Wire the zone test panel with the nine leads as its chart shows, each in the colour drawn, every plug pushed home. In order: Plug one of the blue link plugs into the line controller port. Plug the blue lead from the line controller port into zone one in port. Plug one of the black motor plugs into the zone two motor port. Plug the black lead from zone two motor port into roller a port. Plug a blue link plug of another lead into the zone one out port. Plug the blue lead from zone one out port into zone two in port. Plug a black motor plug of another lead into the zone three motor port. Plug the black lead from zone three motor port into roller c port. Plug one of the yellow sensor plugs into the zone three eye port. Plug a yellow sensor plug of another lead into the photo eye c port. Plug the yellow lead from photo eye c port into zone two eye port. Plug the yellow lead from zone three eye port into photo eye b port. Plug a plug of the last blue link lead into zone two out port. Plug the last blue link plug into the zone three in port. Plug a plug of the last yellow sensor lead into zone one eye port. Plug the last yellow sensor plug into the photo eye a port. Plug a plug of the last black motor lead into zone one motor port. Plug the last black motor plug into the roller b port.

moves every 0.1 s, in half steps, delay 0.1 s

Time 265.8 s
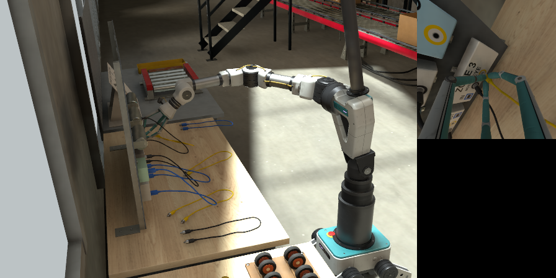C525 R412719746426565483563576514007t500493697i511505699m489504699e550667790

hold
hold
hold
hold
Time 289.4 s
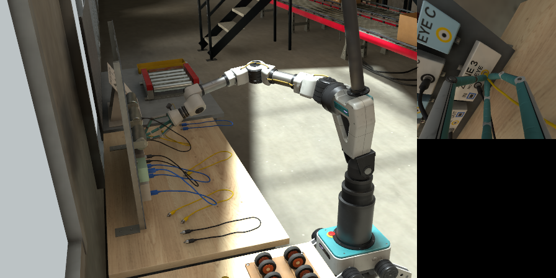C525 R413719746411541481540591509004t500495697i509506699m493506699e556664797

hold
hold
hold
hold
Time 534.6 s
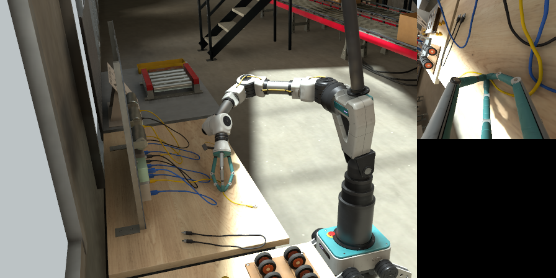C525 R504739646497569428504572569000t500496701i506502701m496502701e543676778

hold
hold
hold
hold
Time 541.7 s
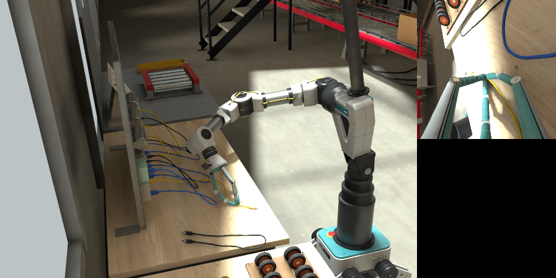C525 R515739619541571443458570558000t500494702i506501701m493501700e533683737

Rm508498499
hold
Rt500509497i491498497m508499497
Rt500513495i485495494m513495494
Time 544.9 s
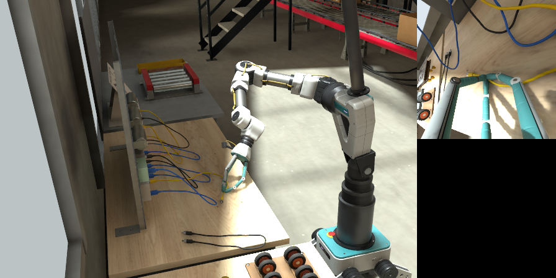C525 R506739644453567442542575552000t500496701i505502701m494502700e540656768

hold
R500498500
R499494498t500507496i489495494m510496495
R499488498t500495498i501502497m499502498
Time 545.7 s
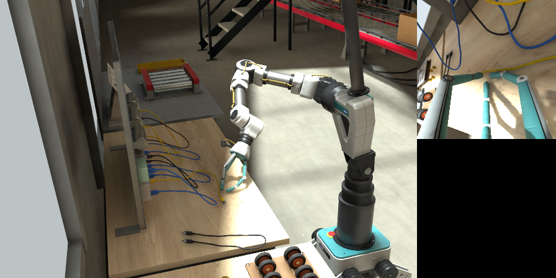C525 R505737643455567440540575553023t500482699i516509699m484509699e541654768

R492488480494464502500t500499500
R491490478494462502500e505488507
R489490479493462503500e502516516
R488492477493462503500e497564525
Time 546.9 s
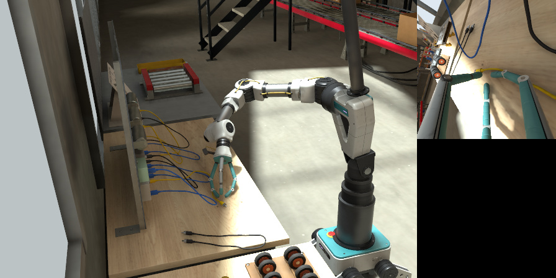C525 R502738633492560420507580560024t500481699i516509700m484510699e540680773

hold
R504500498
hold
hold
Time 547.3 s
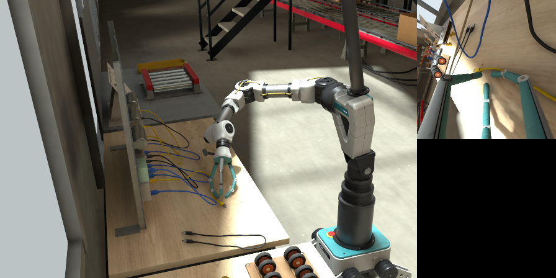C525 R502738633492560420507580559024t500481699i516509700m484509699e541681773

hold
hold
Rm501500501
Ri500501500
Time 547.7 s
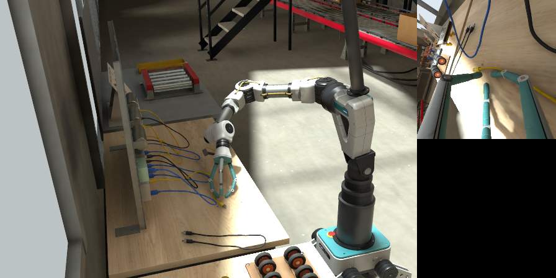C525 R502738633492560420507580559024t500481699i516508700m484509699e541681773

hold
Rm500501500
Ri500502500
hold
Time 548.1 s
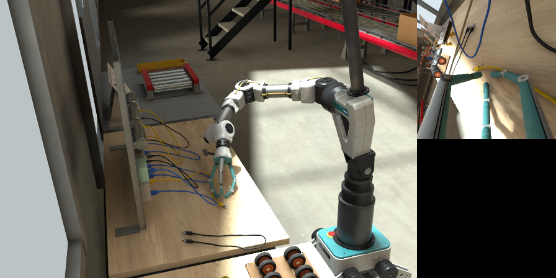C525 R502738633492560420507580559023t500481699i516508700m485508700e541681773

Rm499502500
hold
hold
hold
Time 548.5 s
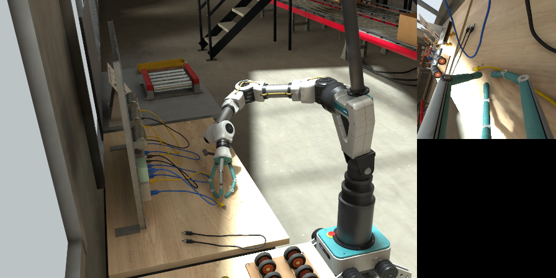C525 R502738633492560420507580559023t500481699i516509699m485509699e541681773

Ri500502500
Rm499502500
hold
Ri500503500
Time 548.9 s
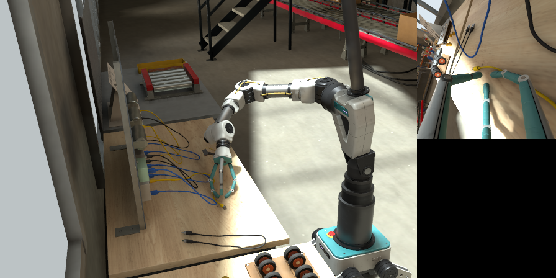C525 R502738633492560420507580559024t500481699i516509699m484509699e541681773

hold
hold
hold
Rm499502501
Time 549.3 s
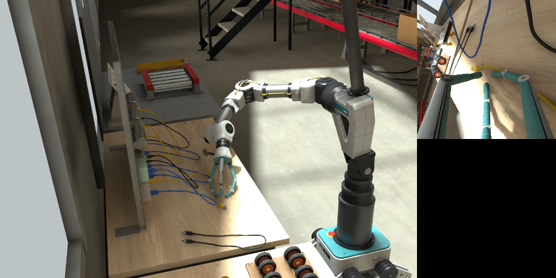C525 R502738633492560420507580559024t500481699i516509699m484509699e541681773

hold
hold
Ri500502501
hold
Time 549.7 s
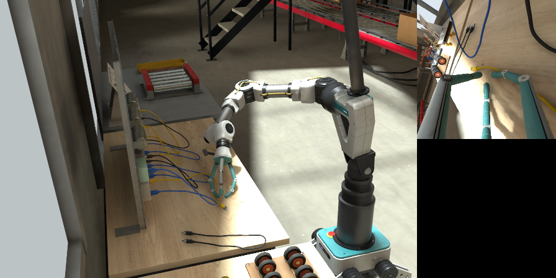C525 R502738633492560420507580559024t500481699i516509699m484509699e541681773

Rm498502500
hold
hold
Rm499502501
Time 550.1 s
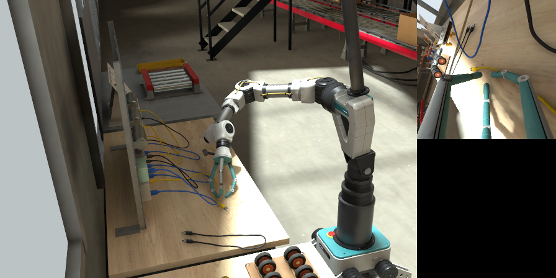C525 R502738633492560420507580559024t500481699i515509699m484509699e541681773

hold
hold
hold
hold
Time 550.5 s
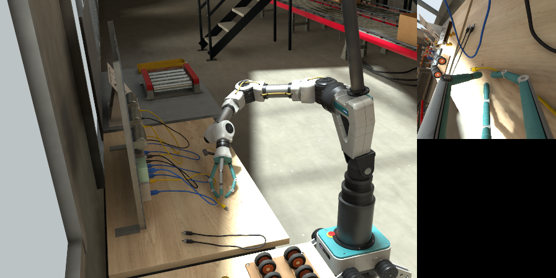C525 R502738633492560420507580559024t500481699i516509699m484509699e541681773

hold
Ri501503501
hold
hold
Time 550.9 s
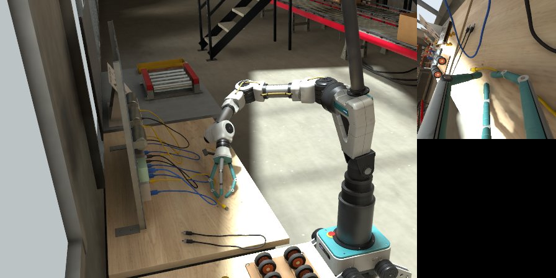C525 R502738633492560420507580559024t500481699i516509700m484509699e541681773

hold
hold
hold
hold
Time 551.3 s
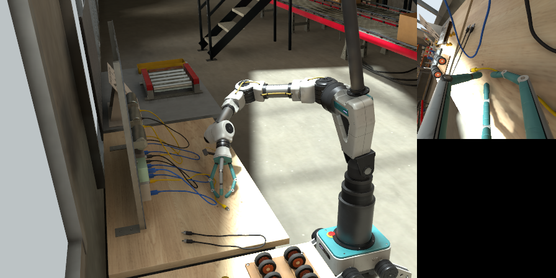C525 R502738633492560420507580559024t500481699i516509700m484509699e541681773

Rm500501501
hold
hold
hold
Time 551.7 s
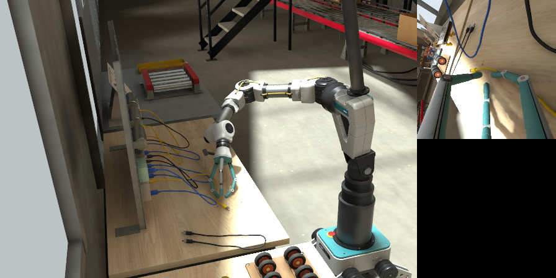C525 R502738633492560420507580559024t500481699i516509700m484509700e541681773

Ri501503500
hold
Rm499502500
hold
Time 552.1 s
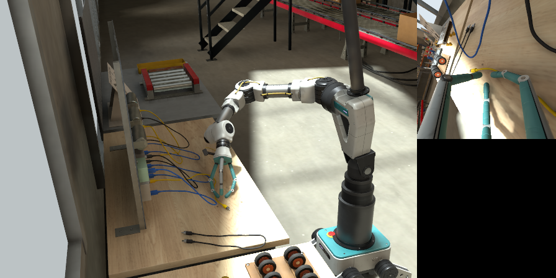C525 R502738633492560420507580559024t500481699i516509699m484509700e541681773

hold
Rm499502500
hold
Ri502502501
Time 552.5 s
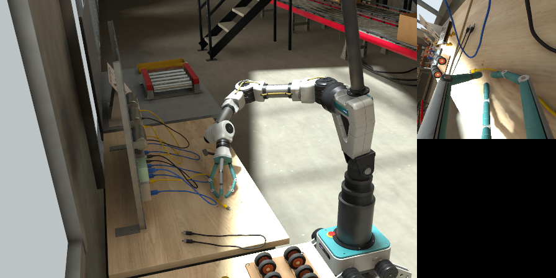C525 R502738633492560420507580559024t500481699i516509699m484509699e541681773

hold
hold
hold
hold
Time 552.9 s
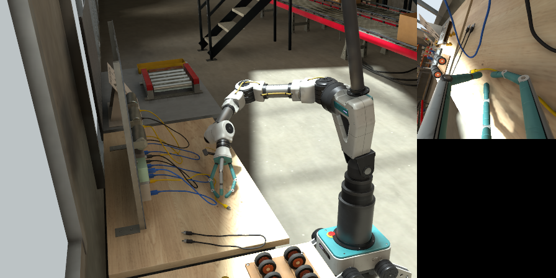C525 R502738633492560420507580559024t500481699i516509699m484509699e541681773

hold
hold
hold
hold
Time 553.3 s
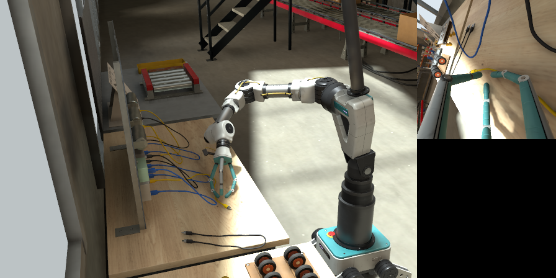C525 R502738633492560420507580559024t500481699i516509699m484509699e541681773

hold
hold
hold
hold
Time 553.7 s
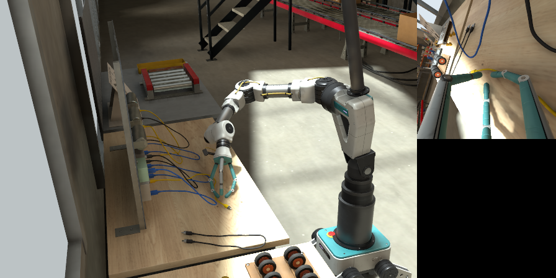C525 R502738633492560420507580559024t500481699i516509699m484509699e541681773

hold
Ri501503502
hold
hold
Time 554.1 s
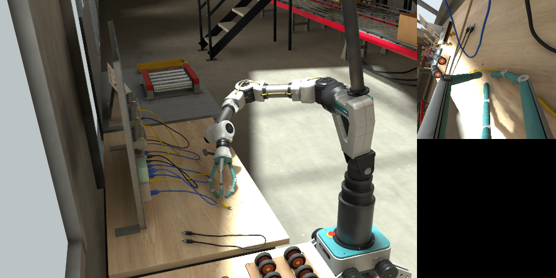C525 R502738633492560420507580559024t500481699i516509700m484509699e541681773

Ri502503501
hold
hold
Ri502503500
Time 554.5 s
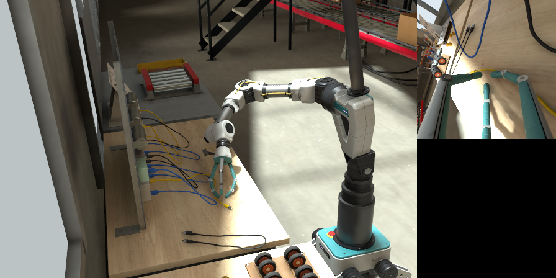C525 R502738633492560420507580559024t500481699i516509700m484509699e541681773

Rm500502501
hold
hold
hold
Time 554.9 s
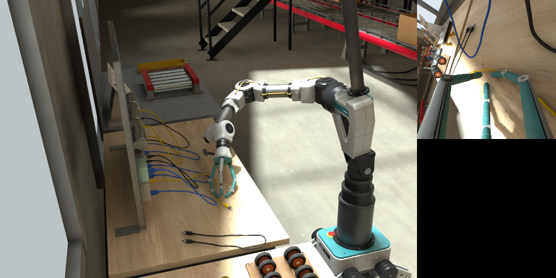C525 R502738633492560420507580559024t500481699i516509700m484509700e541681773

hold
hold
hold
hold
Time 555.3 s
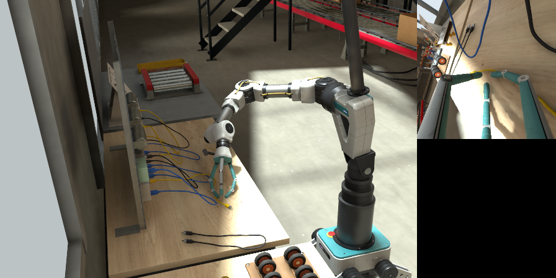C525 R502738633492560420507580559024t500481699i516509700m484509700e541681773

Rm499502500
hold
Ri501503500
hold
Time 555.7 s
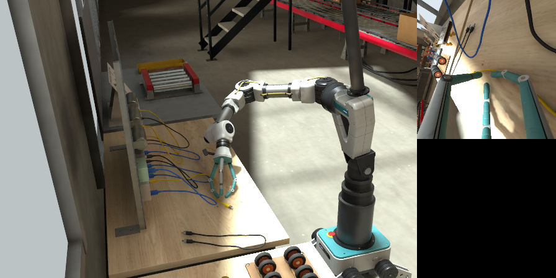C525 R502738633492560420507580559024t500481699i516509699m484509699e541681773

hold
hold
Ri501503501
hold
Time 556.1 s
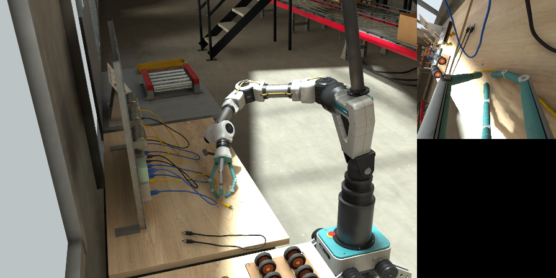C525 R502738633492560420507580559024t500481699i516509699m484509699e541681773

hold
hold
hold
hold
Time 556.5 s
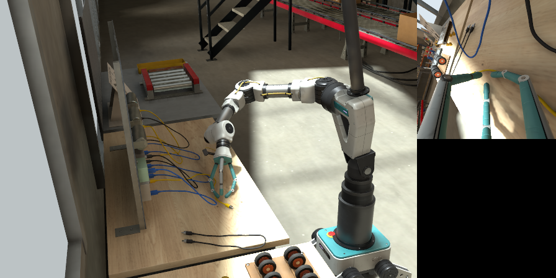C525 R502738633492560420507580559024t500481699i516509699m484509699e541681773

hold
hold
hold
hold
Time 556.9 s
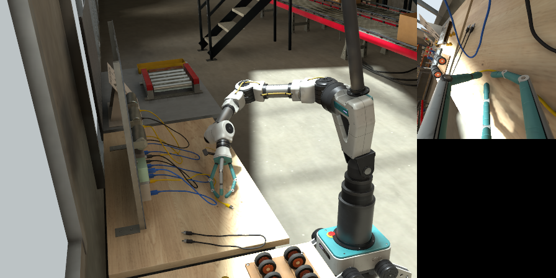C525 R502738633492560420507580559024t500481699i516509699m484509699e541681773

hold
hold
hold
hold
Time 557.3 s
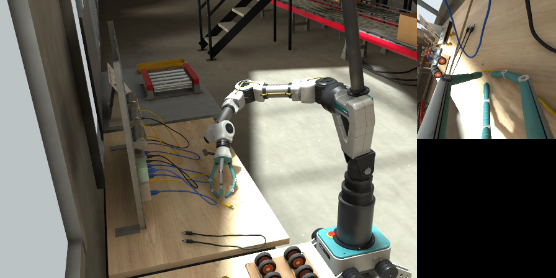C525 R502738633492560420507580559024t500481699i516509699m484509699e541681773

hold
hold
hold
Rm500501501
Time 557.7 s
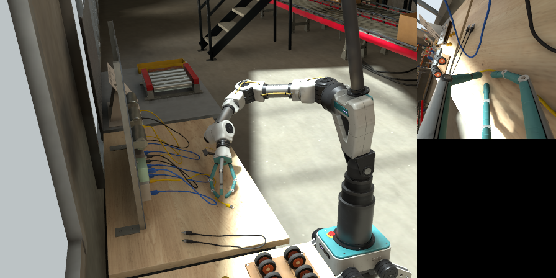C525 R502738633492560420507580559024t500481699i516509699m484509699e541681773

hold
hold
Ri500503501
hold
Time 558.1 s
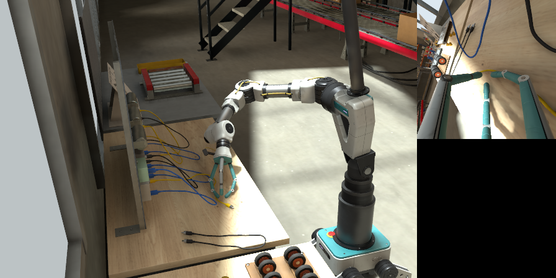C525 R502738633492560420507580559024t500481699i516509699m484509700e541681773

Rm499502500
hold
hold
hold
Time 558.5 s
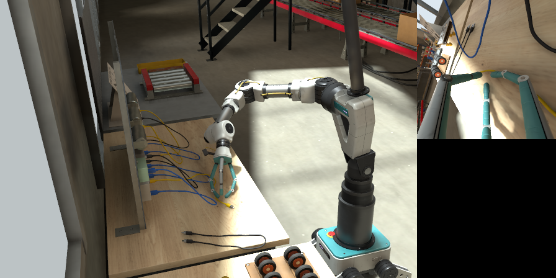C525 R502738633492560420507580559024t500481699i516509700m484509700e541681773

Ri501503501
hold
hold
hold
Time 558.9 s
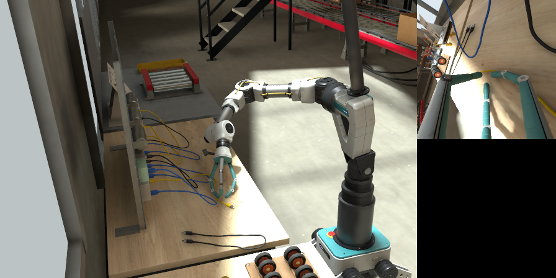C525 R502738633492560420507580559024t500481699i516509700m484509700e541681773

hold
hold
hold
hold
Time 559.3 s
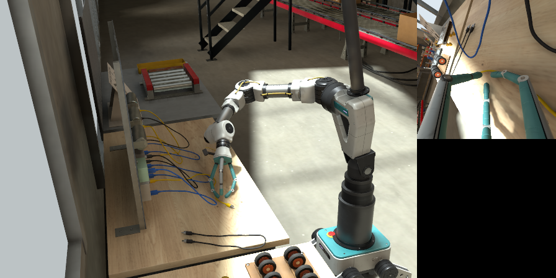C525 R502738633492560420507580559024t500481699i516509700m484509700e541681773

hold
hold
hold
hold
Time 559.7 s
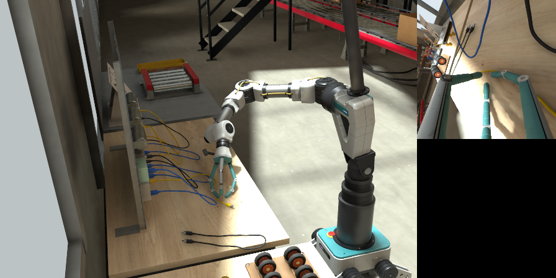C525 R502738633492560420507580559024t500481699i516509700m484509700e541681773

Ri501503500
hold
hold
hold
